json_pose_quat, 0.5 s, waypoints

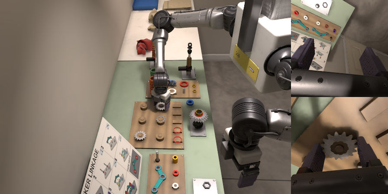R 410 -227 29, 0 0 -100, -69 72 0, 68. L 371 498 433, 0 0 -100, 0 100 0, 94. Base. Camera 651 876 1040, -11 -76 -64, -98 19 -6
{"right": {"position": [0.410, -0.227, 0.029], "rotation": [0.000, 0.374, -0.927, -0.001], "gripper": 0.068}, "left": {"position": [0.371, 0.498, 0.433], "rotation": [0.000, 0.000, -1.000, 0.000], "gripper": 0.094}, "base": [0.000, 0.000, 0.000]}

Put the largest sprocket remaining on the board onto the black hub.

{"right": {"position": [0.397, -0.210, 0.087], "rotation": [0.011, 0.392, -0.920, 0.003], "gripper": 0.056}, "left": {"position": [0.371, 0.499, 0.433]}}
